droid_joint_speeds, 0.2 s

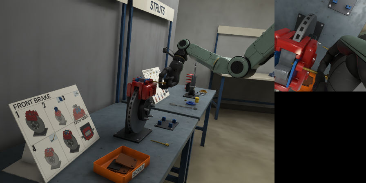R joints 4 31 75 35 -108 91, 667 135 1024, -8 94 -34, 5 -34 -94, 0, tips 23 45 128, 26 63 131, 8 53 79, -13 50 70. Torso joints 769. Base. Camera -88 1060 1241, 69 -69 -22, -69 -71 9

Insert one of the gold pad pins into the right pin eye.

[-0.10, 0.07, -0.01, -0.23, 0.02, 0.02, 1.00, 0.000, 0.000, 0.000, 0.000, 0.000, 0.000, 0.000, 0.000, 0.000, 0.000, 0.000, 0.000, 0.000, 0.000, 0.000, 0.00]
